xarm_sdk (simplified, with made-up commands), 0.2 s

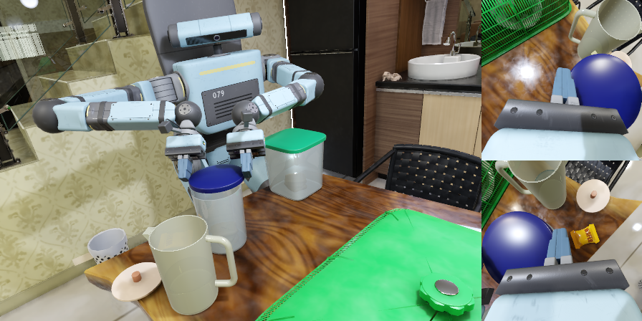R 565 -448 214, 49 -46 -74, -67 -74 1, 0. L 672 -325 215, 61 -50 -62, -65 -76 -2, 0. Camera 1261 -701 539, -79 48 -39, 57 81 -13
right.set_servo_cartesian([565.1, -447.8, 214.1, 179.1, -42.2, -41.4])
right.set_gripper_position(0)
left.set_servo_cartesian([671.9, -325.1, 215.3, -178.2, -51.8, -42.0])
left.set_gripper_position(0)

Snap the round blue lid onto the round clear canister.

right.set_servo_cartesian([565.6, -447.7, 208.8, 180.4, -42.3, -42.0])
right.set_gripper_position(2)
left.set_servo_cartesian([662.3, -336.3, 209.0, -179.9, -52.0, -41.5])
left.set_gripper_position(3)
